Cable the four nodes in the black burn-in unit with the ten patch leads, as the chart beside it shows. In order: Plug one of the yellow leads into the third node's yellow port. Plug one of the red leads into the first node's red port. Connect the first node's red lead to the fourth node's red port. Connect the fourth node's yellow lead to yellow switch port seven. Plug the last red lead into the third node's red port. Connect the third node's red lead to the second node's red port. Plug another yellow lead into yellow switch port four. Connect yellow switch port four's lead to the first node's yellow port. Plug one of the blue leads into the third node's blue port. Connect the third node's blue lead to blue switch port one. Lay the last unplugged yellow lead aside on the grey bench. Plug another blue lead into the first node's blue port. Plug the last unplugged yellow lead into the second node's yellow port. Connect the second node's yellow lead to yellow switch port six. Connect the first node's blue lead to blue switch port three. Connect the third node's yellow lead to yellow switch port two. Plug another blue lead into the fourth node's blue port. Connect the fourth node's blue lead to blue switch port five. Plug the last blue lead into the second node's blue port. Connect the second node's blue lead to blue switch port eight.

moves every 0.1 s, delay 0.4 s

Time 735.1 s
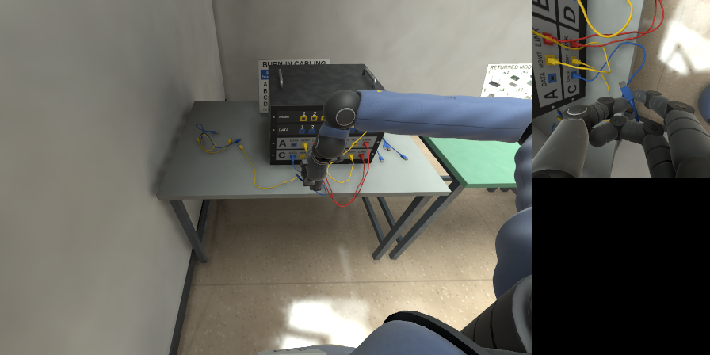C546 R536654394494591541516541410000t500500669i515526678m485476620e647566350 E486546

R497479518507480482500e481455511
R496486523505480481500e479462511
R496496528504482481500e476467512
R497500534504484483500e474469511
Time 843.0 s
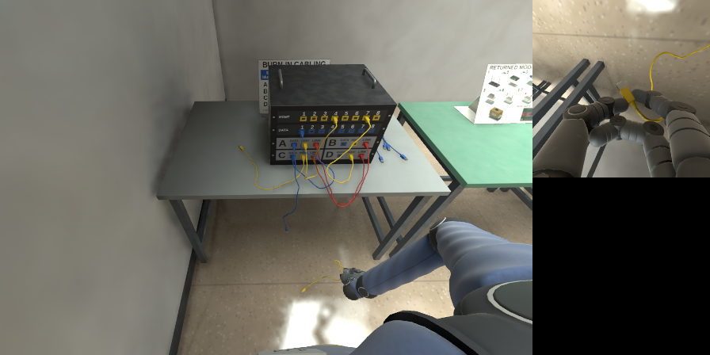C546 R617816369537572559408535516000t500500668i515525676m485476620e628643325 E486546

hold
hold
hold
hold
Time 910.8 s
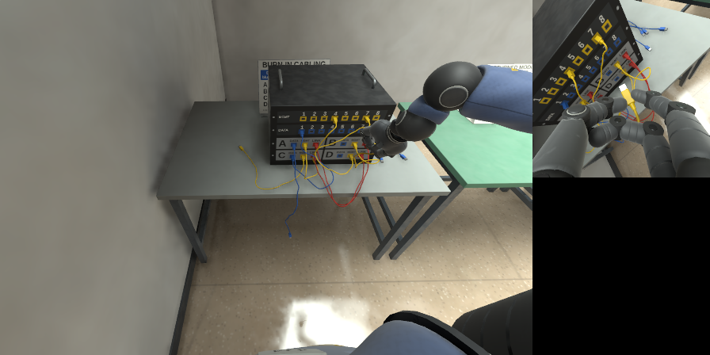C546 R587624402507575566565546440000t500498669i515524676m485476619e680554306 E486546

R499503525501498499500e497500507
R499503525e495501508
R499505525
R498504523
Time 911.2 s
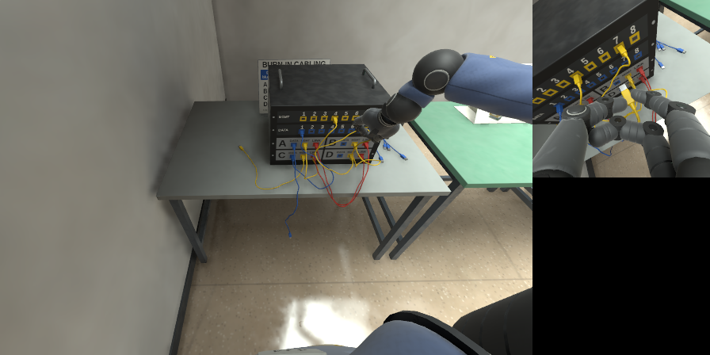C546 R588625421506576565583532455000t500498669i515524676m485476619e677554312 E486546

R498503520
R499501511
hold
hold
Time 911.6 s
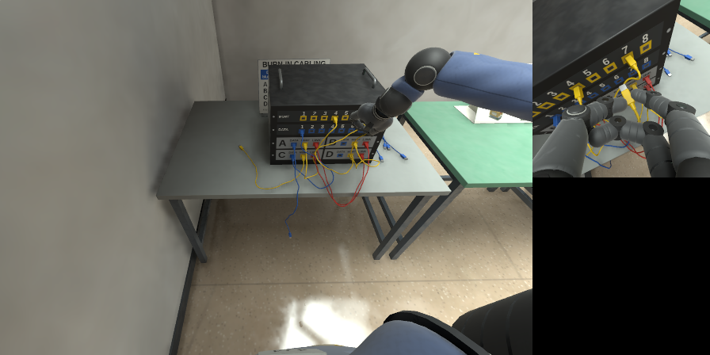C546 R588626433506575565585531457000t500498669i515524676m485476619e674554318 E486546

hold
hold
hold
R498499498
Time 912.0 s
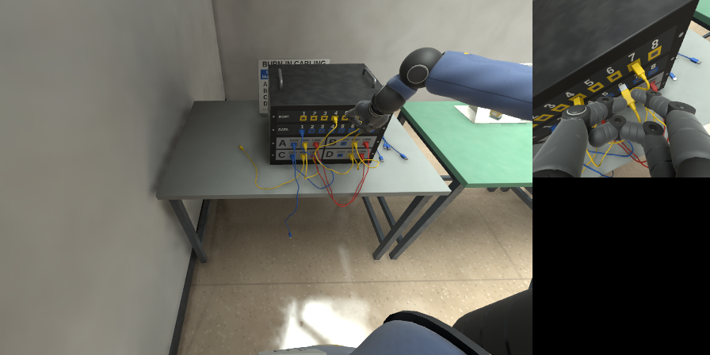C546 R588628439505575566585532457000t500498669i515524676m485476619e672554320 E486546

hold
R498498498
hold
hold
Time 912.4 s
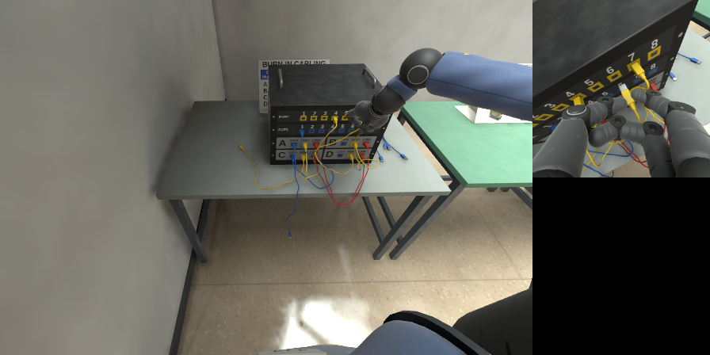C546 R588628439505575566585532457000t500498669i515524676m485476619e672554320 E486546

hold
R498498503501500500500
R497499508
R497499510502499500500
R497499509
R498498504
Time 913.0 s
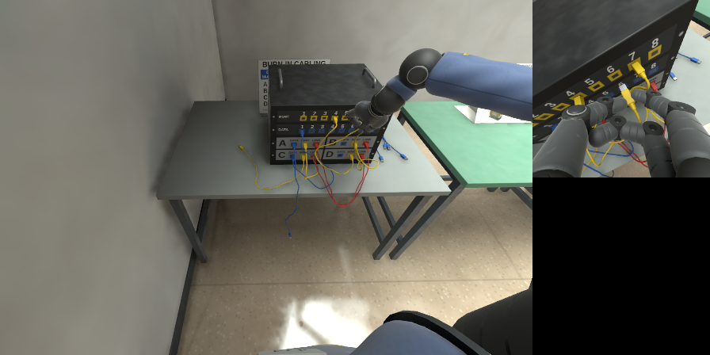C546 R587628439505575566584532457000t500498669i515524676m485476619e672554321 E486546

R498497501501500500500
hold
R499498498
hold
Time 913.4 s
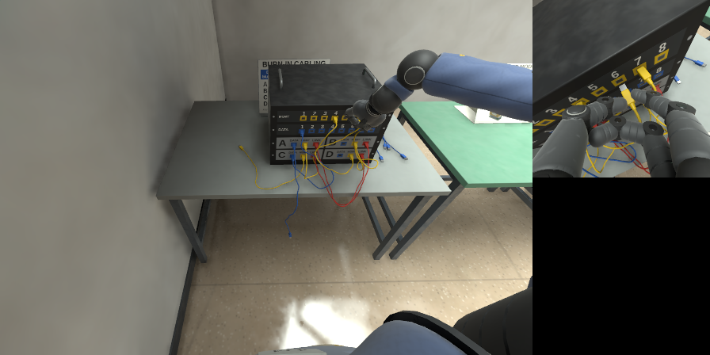C546 R587629443505574567585532458000t500498669i515524676m485476619e671555322 E486546

hold
hold
R499498499
R499498500
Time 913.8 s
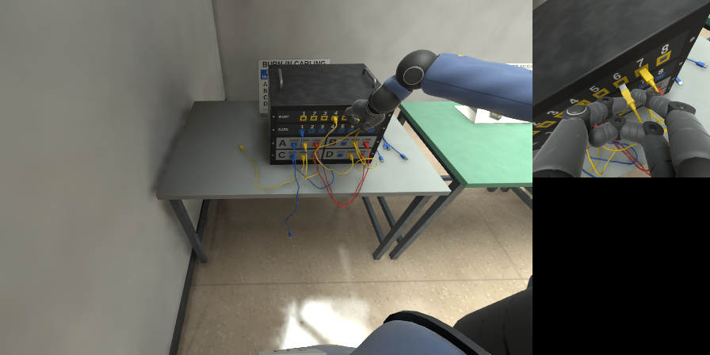C546 R586628443505573568585533459000t500498669i515524676m485476619e671555322 E486546

R500499501500501499500
R500499502
R499498502500501499500
R499498501
R499498501
R499498501500500501500
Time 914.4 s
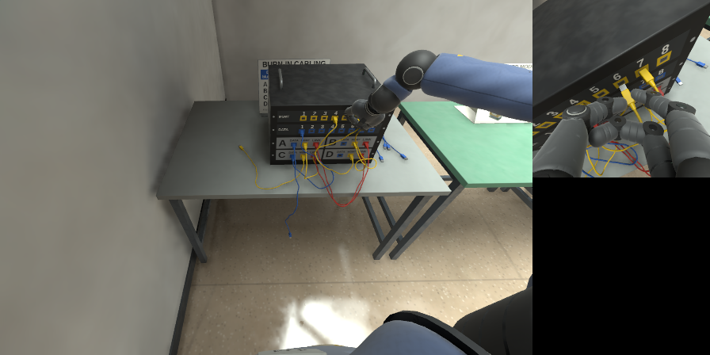C546 R586629444505573568585532458000t500498669i515524676m485476619e670555323 E486546

R499498501500500503500
R499498501
R499498501
R499498501500500498500
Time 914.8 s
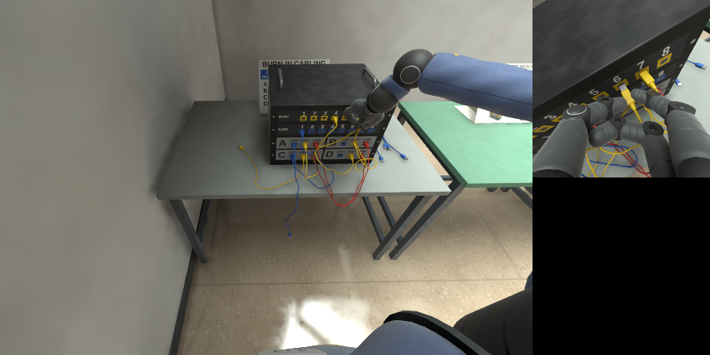C546 R587629445507573568585532457000t500498669i515524676m485476619e670555324 E486546

R499499500500500496500
R498499501501500495500
R499499501501500496500
R499498500
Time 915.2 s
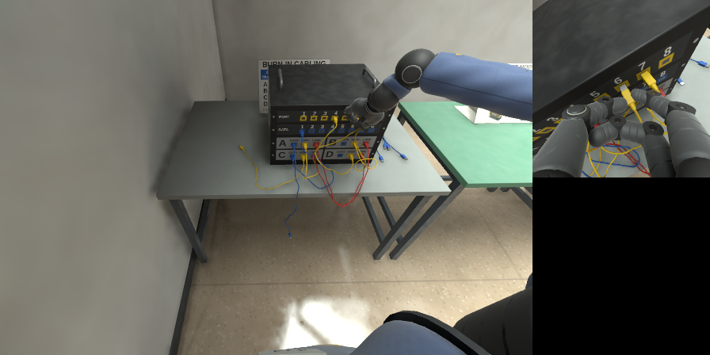C546 R586629446505574568584534457000t500498669i515525676m485476619e670555324 E486546

R500498500500500500500
R500498500500500503500
R499497500500500503500
hold
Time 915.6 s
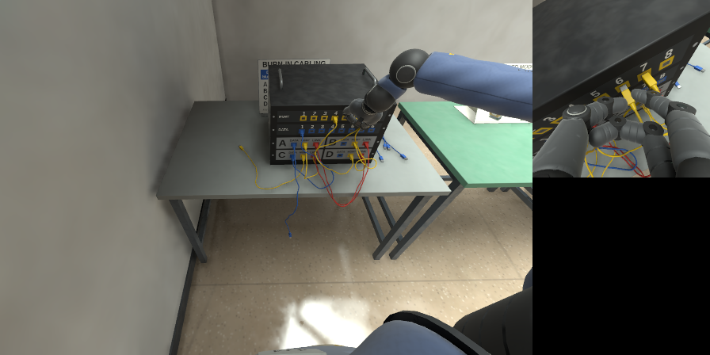C546 R586629446509573568586529458000t500499669i515525676m485476619e668555326 E486546

R499498501
hold
hold
hold
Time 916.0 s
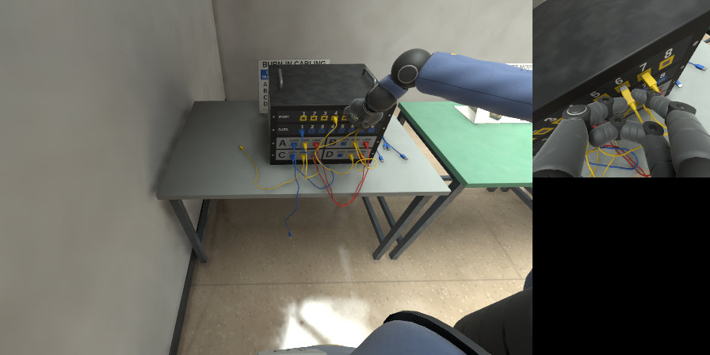C546 R586629447507573568585531457000t500499669i515525676m485476619e669555325 E486546

hold
R499498501
R499498504
hold
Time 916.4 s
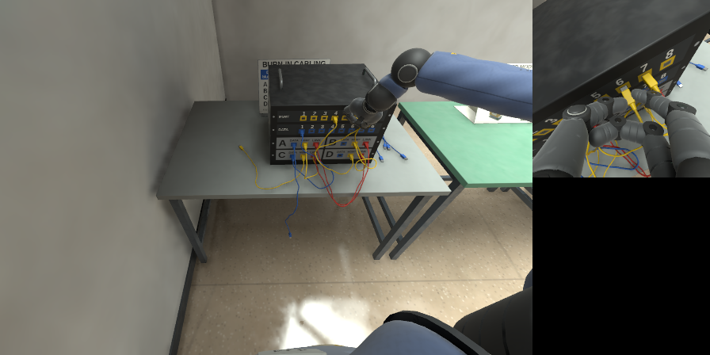C546 R586629447507573568585531457000t500499669i515525676m485476619e669555325 E486546

hold
hold
R499499504
R498499506
R499498506
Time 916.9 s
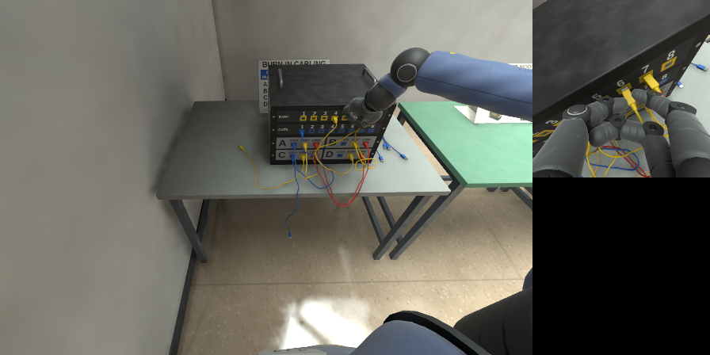C546 R586628448507573568585531457000t500499669i515525676m485476620e668555326 E486546

hold
hold
hold
R499499498
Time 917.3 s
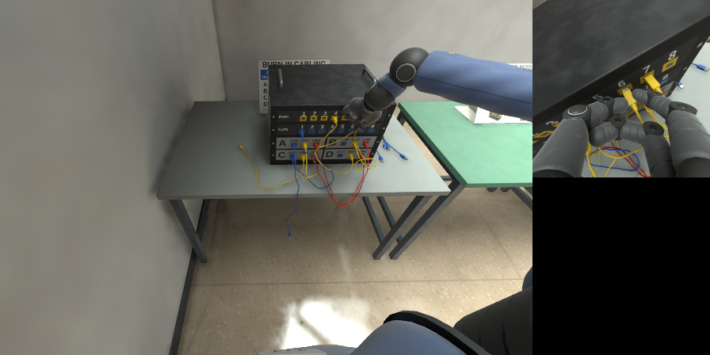C546 R586628449507573568585531457000t500500668i515526676m485476620e668555327 E486546

R499499496
R499499495
hold
hold
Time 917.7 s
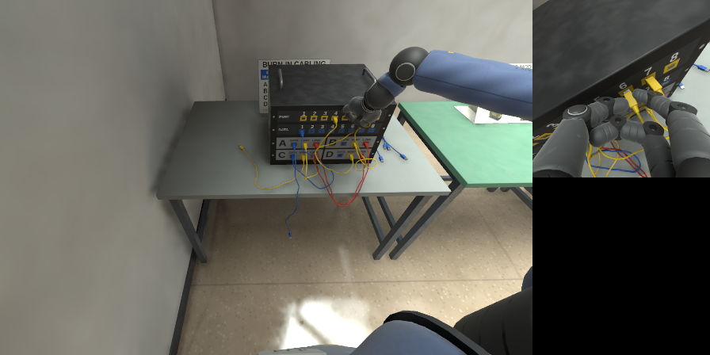C546 R586628449507573568585531457000t500500668i515527676m485476620e668555327 E486546

Rt500489507i500499500
Rt500482506i500500501
Rt500488501
Rt500488500i500500502
Rt500491500
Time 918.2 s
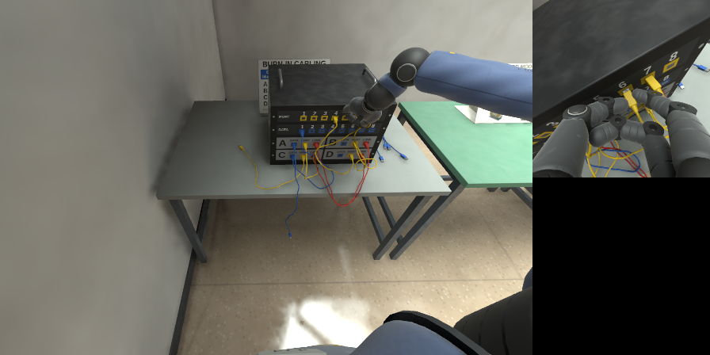C546 R586628448507573568585531458000t500500668i515526677m485476620e668555326 E486546

Rt500494501i500498500
Rt500497500i500497499
Rt500499498i500496497
Rt500497498i500497497
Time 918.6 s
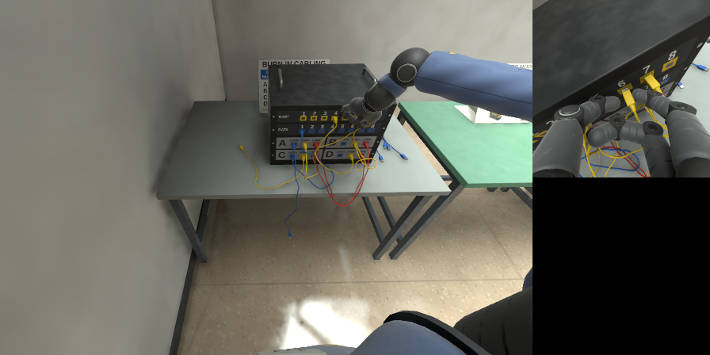C546 R586628448507573568585531458000t500486672i515527678m485475619e668556326 E486546

R499498499t500496498i500498497
Rt500498497i500498497
Rt500501497i500498498
R499498499501501501500t500505498i500499501
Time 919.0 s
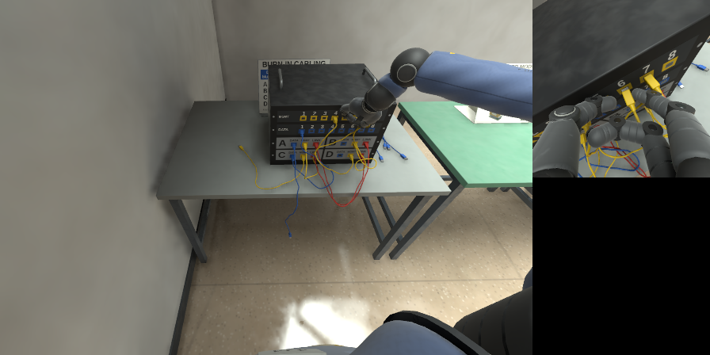C546 R586629448507573568585531458000t500481671i515526678m485475619e668556326 E486546

R500498496504503501500t500504502i500499503
R501498492507506502500t500501504i500496503
R501498490510508502500t500498505i500498503
R501498491510508502500t500499502i500500501
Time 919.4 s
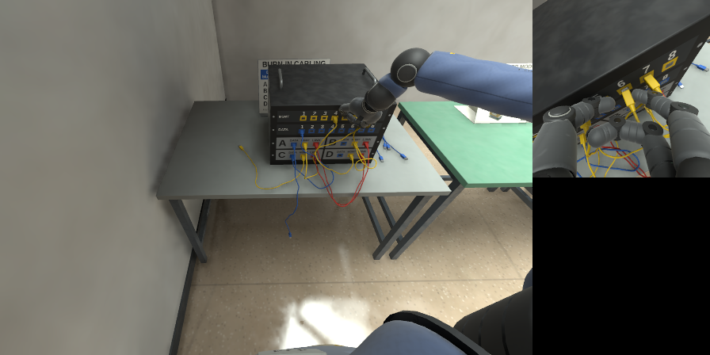C546 R586629448507573568585531458000t500479668i515526675m485475619e668556326 E486546

R499499494506505501500t500501500i500502499
R499499497t500503498i500502499
Rt500503498
Rt500503498
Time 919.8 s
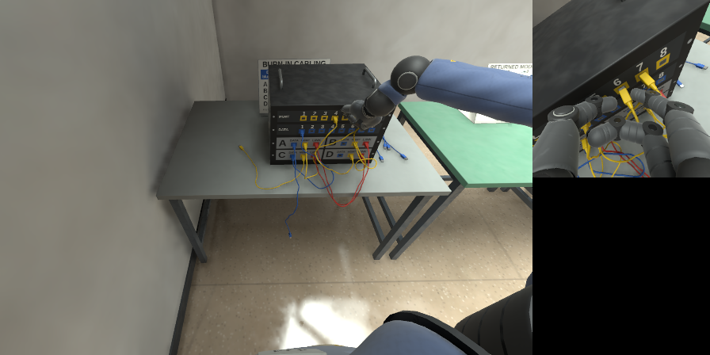C546 R587628446511567573581537454000t500482671i515524679m485475619e670557323 E486546

hold
R499499499
R500501499
hold
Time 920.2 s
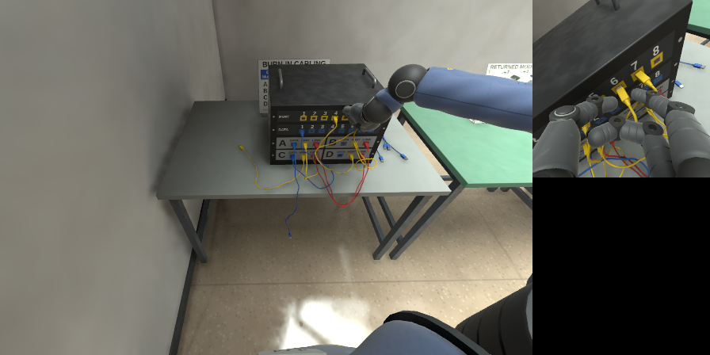C546 R587628445513563576578541453000t500483670i515526678m485475619e670558323 E486546

R499499498
hold
hold
hold
hold
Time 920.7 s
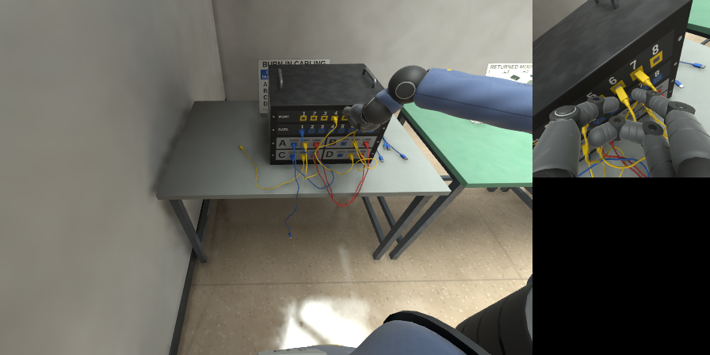C546 R587629445513563576578541453000t500485669i515526678m485475619e670558323 E486546

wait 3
Rt500516496i500484496
Ri500481493
Ri500482493
Rt500517491i500482492
R500498499t500521488
Rt500521488
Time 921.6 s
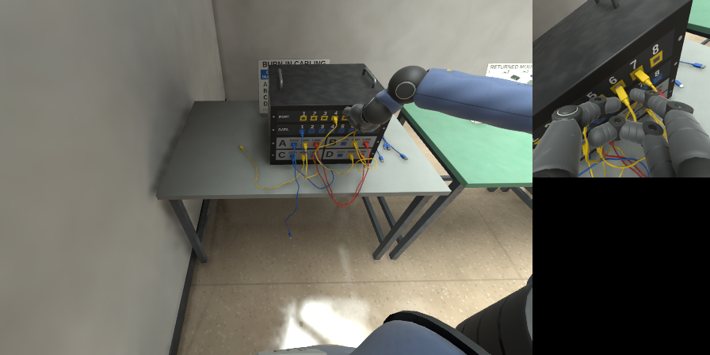C546 R587629445513563576578541453000t500488668i515523678m485475619e670558323 E486546

Rt500521488
Rt500521488i500479492
hold
hold
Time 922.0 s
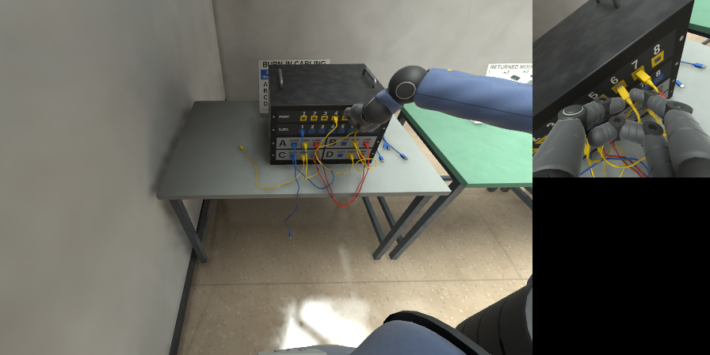C546 R587629445513563576578541453000t500495668i515523677m485475619e671558323 E486546

hold
Rt500488505i500499500
Rt500485503i500501500
Rt500489500i500502500
Rt500489500
Rt500494498
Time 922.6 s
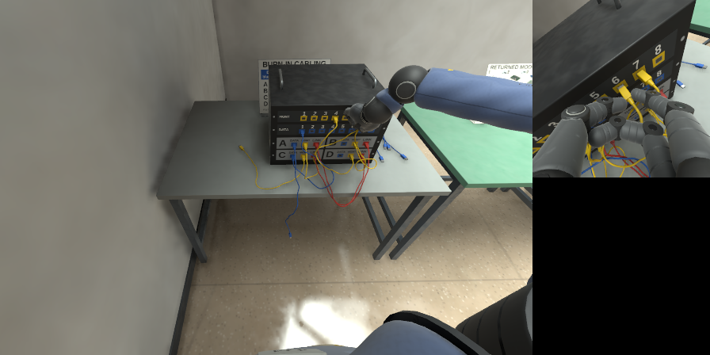C546 R587629445512563577579541454000t500498669i515525678m485475619e671558323 E486546

Rt500499498
Rt500503498
Rt500504499
hold
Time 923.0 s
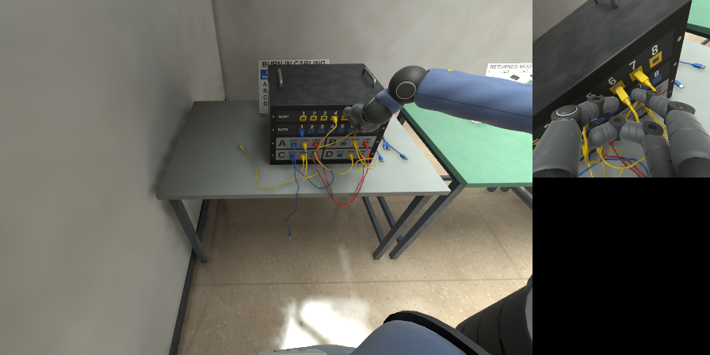C546 R587629445513563576578541453000t500483671i515526678m485475619e670558323 E486546

hold
R499498496
R499498495
R499498496
hold
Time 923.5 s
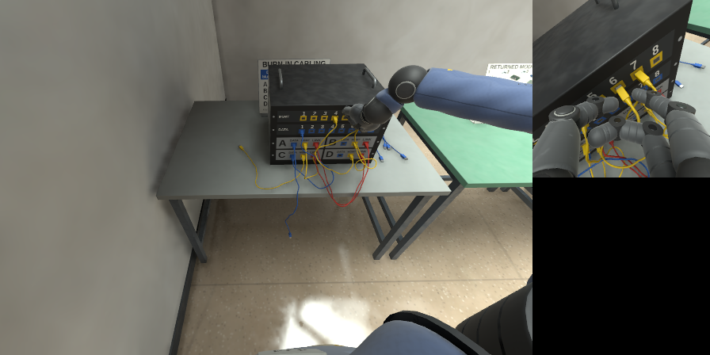C546 R587629445513563576578541453000t500485669i515527678m485475619e670558323 E486546

hold
Rt500513498i500490500
R499498498t500516496i500481493
Ri500481493
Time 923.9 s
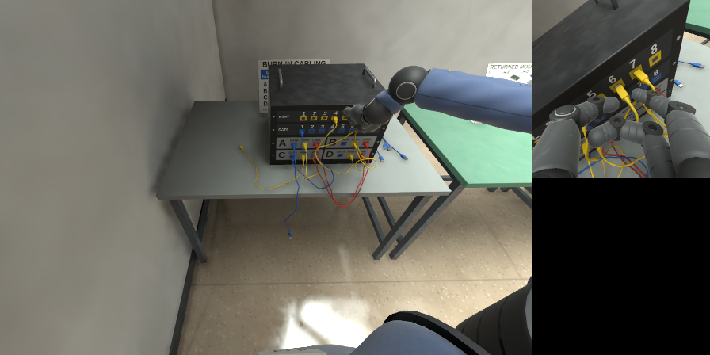C546 R587629444513563576578541453000t500485669i515527678m485475619e671558322 E486546

Rt500512494i500482492
Rt500517490i500482492
Rt500521488
Rt500521488
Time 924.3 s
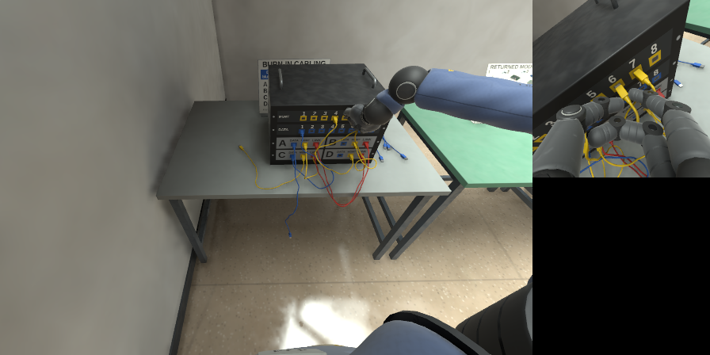C546 R587629444513563576578541453000t500493668i515520677m485475619e671558322 E486546

Rt500521487
Rt500520488
hold
hold
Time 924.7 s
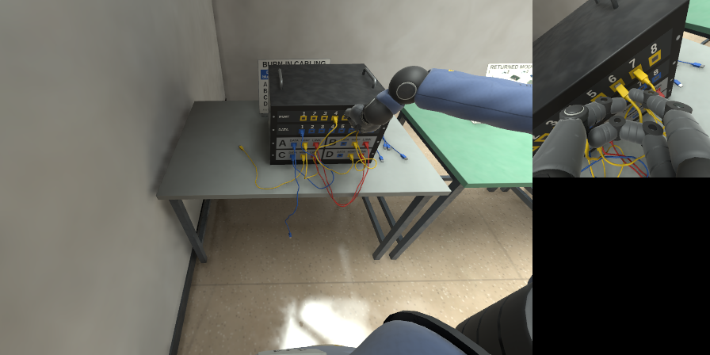C546 R587629444513563576578541453000t500497668i515522677m485475619e671558322 E486546

hold
R499498501
R497498503
hold
hold
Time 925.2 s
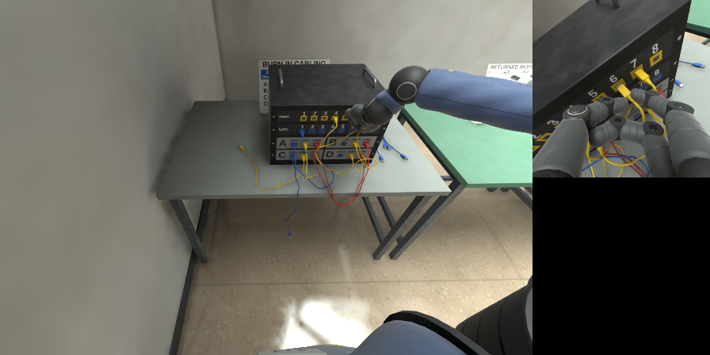C546 R587629444513563576578541453000t500500669i515524677m485476619e671558322 E486546

R498498504
R497498506
R497498506
Rt500495499
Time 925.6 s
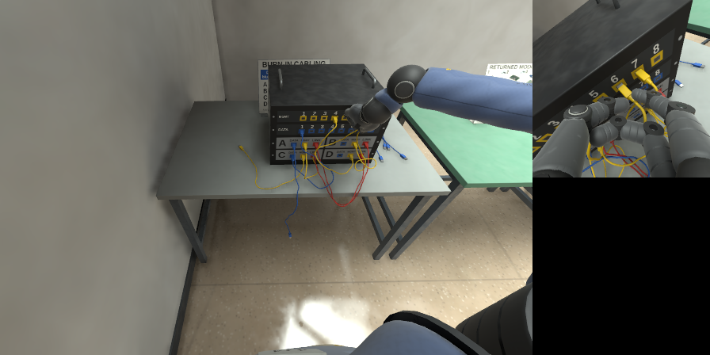C546 R586629445513563576578540453000t500501668i515526677m485476620e670558324 E486546

Rt500489501
Rt500489501
Rt500492500
R497497504t500500497
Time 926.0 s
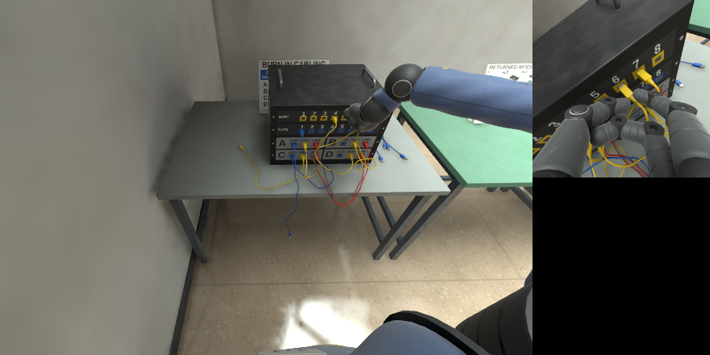C546 R586629446514564576578540452000t500503667i515528677m485476620e669558326 E486546

R497497505t500510494
R497497505
hold
Rt500508496i500481493
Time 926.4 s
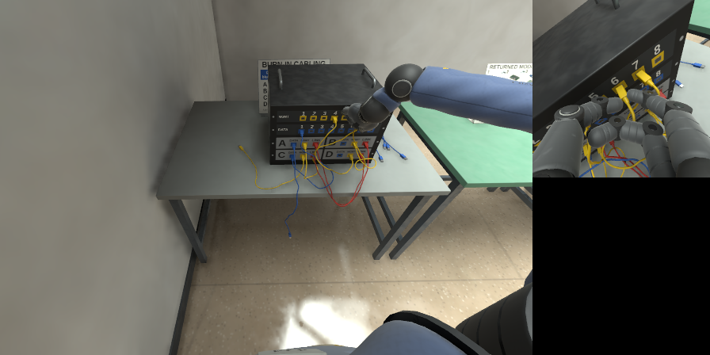C546 R586629446514564576578540452000t500491668i515518674m485475619e669558325 E486546

Rt500507497
R498498502
R499498500
R500498495t500506496
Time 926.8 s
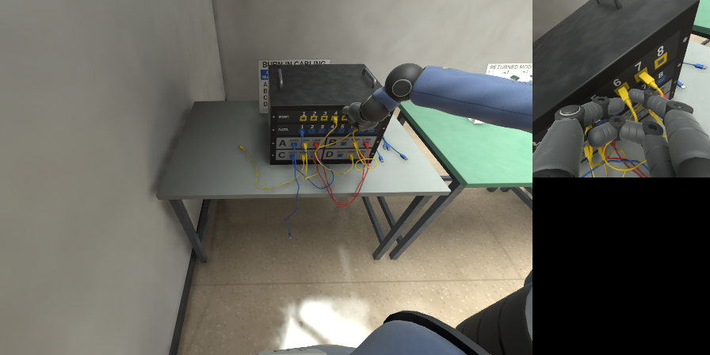C546 R586629447514563576578540452000t500494666i515520675m485475619e669558325 E486546

R500498494
R499498495
hold
R498497496
hold
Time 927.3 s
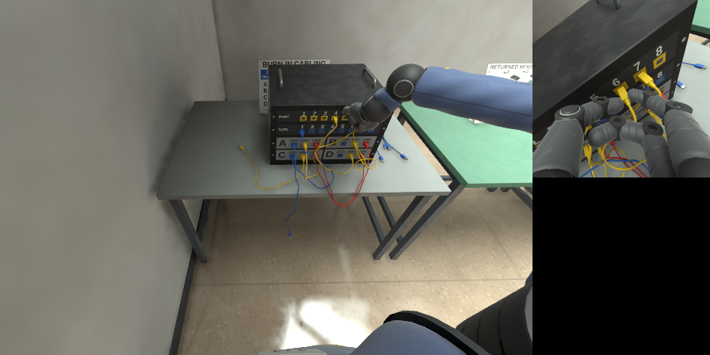C546 R587629446513563576578541453000t500492667i515519675m485475619e670558324 E486546

Rt500490502i500511499
Rt500487501i500511500
Rt500489499i500512500
Rt500497499i500516502
Rt500505500i500510503
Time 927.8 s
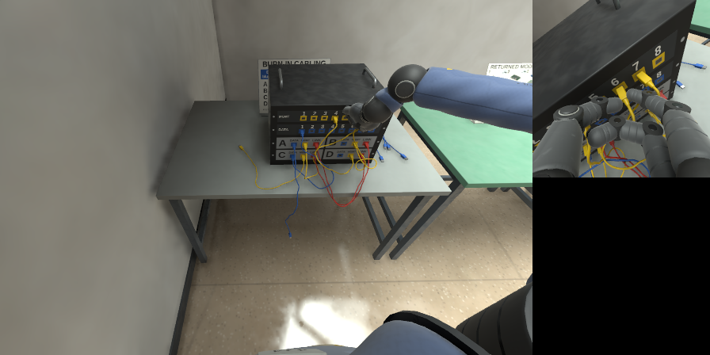C546 R587629446513563576578541453000t500491668i515517675m485475619e670558323 E486546

Rt500507500i500505502
Rt500506500
Rt500503501i500498501
Rt500501501
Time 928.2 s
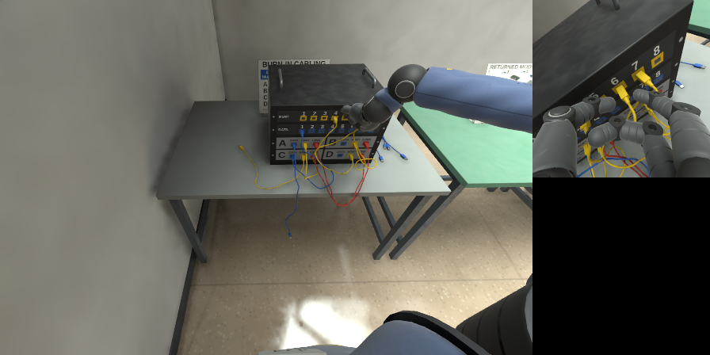C546 R587628445513563576578541453000t500480667i515530675m485475619e670558323 E486546

hold
hold
R499494492
R499488485e505494492
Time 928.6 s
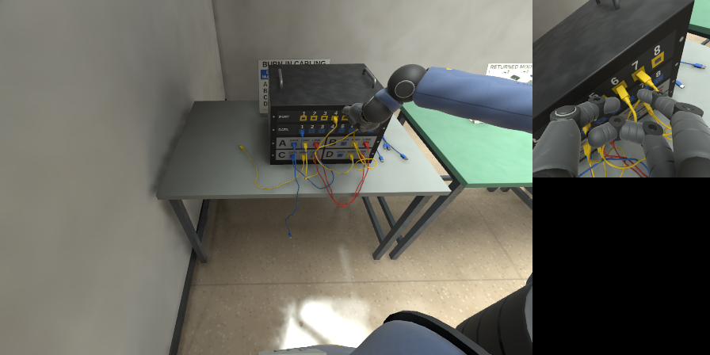C546 R587628445513563576578541453000t500487669i515535678m485475619e670558323 E486546

R500483475
R500481468
R500482464
R500483464
R500487471
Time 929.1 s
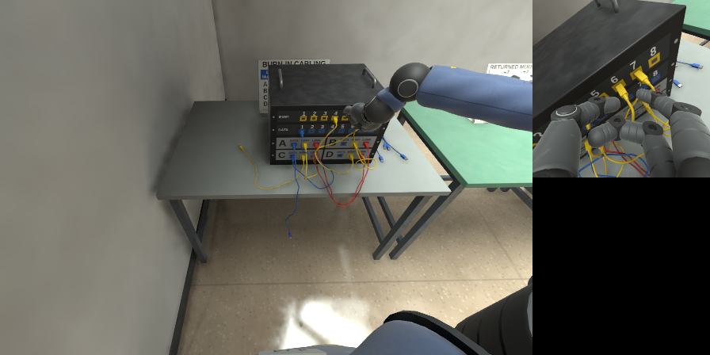C546 R587626441513563576578541453000t500487669i515534678m485475619e671557322 E486546

R499491479
R499495489
hold
R499498499
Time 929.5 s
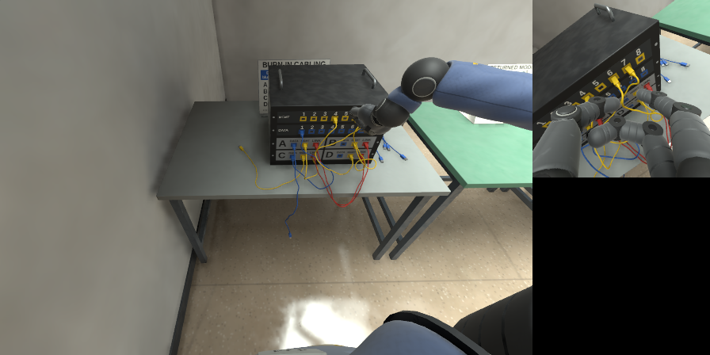C546 R587619427513563577578541453000t500487669i515534678m485475619e675555316 E486546

hold
Rt500491501i500496500
hold
hold
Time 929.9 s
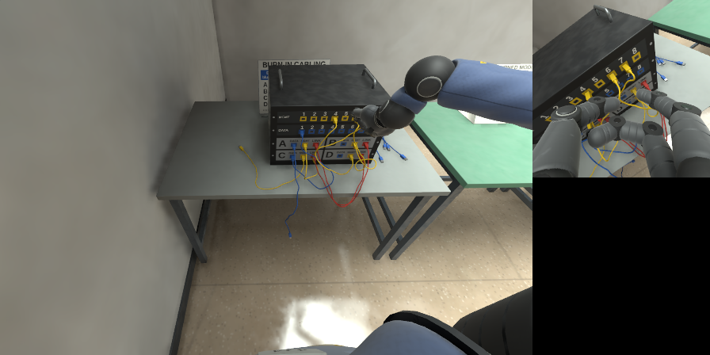C546 R587618423513563576578541453000t500487669i515534678m485475619e676555315 E486546

Rt500497500
Rt500499499
hold
hold
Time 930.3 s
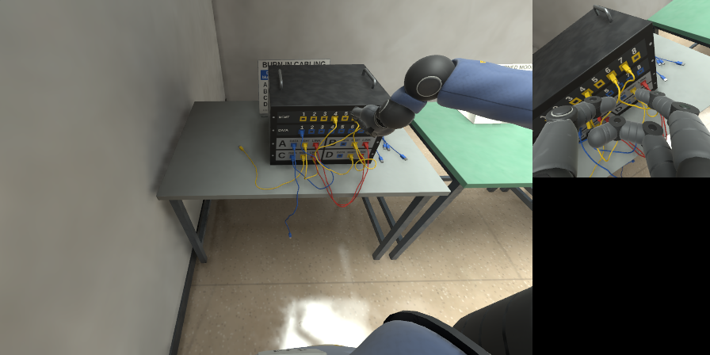C546 R587618423513563576578541453001t500479670i515531678m485475619e675555315 E486546

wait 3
R498500488499502503500
R497502477497505507500
R497506464495508513500
R496510456493512519500
R496517456493516522500
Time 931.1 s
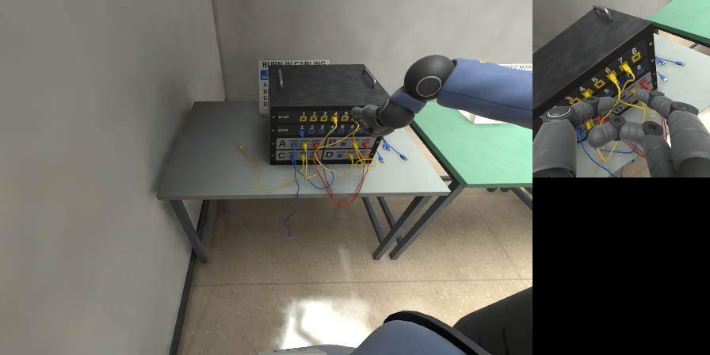C546 R587618423513563576578540453003t500478669i515530678m485475619e675555315 E486546

R495522463494518524500
R495527473496519524500
R495529480498519524500
R493533483499520524500
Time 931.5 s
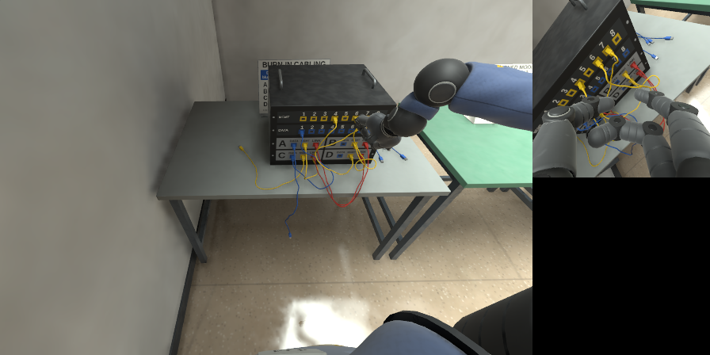C546 R586622408509571570560552439003t500478669i515530678m485475619e678554310 E486546

R492533484499521524500
R489534484499521523500
R487535485499521523500
R485537486498521523500
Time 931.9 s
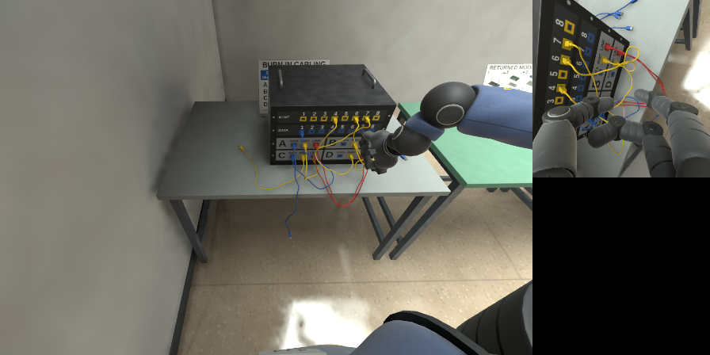C546 R584635397502576565519563425003t500478669i515530678m485475619e682556302 E486546

R484538487498521523500
R482539488499522523500
R481539488500523522500e497509506
R479541488500524521500e492511515
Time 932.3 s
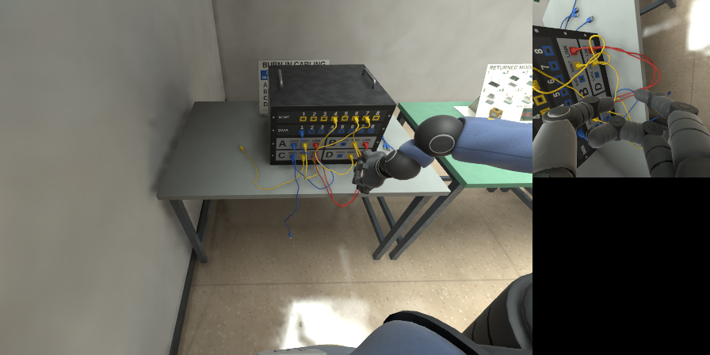C546 R580650391497577564473561425003t500478669i515530678m485475619e683559299 E486546

R479541490500524519500
R479542490499525518500
R479542491499526518500
R478541492500526517500
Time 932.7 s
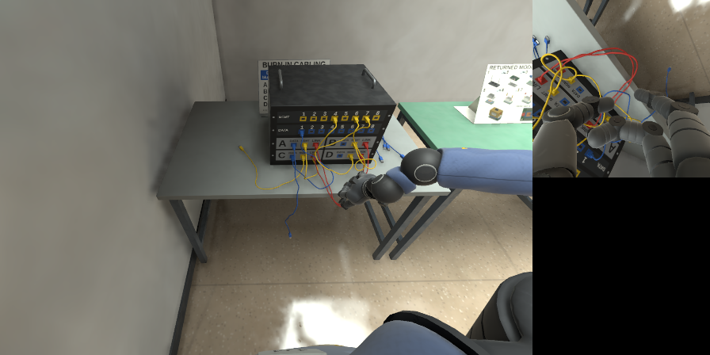C546 R572667387494577564432544441003t500478669i515530678m485475619e682563302 E486546

R478540493500526516500
R476541492501527516500e472536532
R476542493501527516500e470538529
R478537495502524514500e472539521
